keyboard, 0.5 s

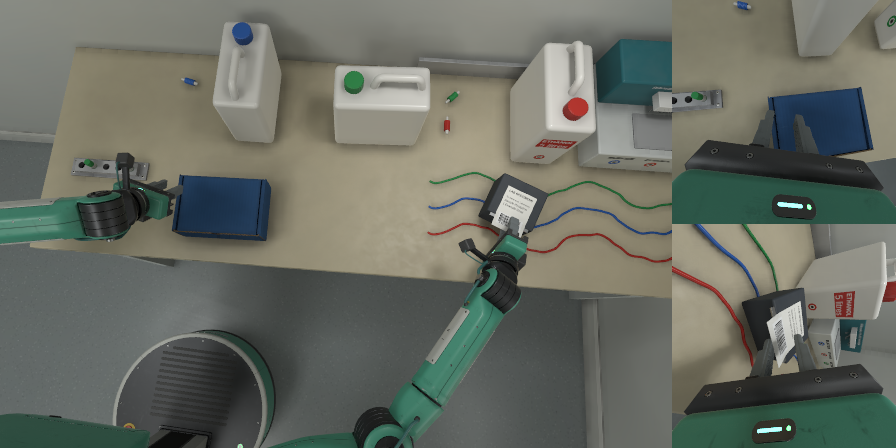R 396 967 187, 40 54 74, 25 -84 48, 30. L -397 897 271, 19 84 50, 94 -1 -34, 30. Base. Camera 1883, -2 98 20, 100 2 0

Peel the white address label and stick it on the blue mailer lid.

R> x30
